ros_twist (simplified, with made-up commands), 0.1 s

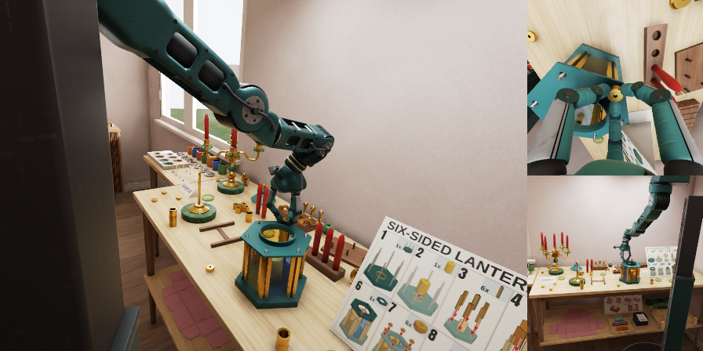R 345 -412 174, -2 -6 -100, -18 -98 6, 19, tips 0 -17 151, 15 9 151, -16 9 152. Base. Camera -343 -199 544, 93 -18 -33, -16 -98 9

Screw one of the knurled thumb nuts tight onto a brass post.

twist: {linear: {x: -0.001, y: -0.003, z: 0.000}, angular: {x: 0.10, y: -0.05, z: -2.11}}
gripper: {position: 0.004}
thumb: {thumb_x: 0.000, thumb_y: 0.000, thumb_z: 0.000}
index: {index_x: 0.000, index_y: 0.000, index_z: 0.000}
middle: {middle_x: 0.000, middle_y: 0.000, middle_z: 0.000}
cmd_vel: {linear: {x: 0.000, y: 0.000}, angular: {z: 0.00}}
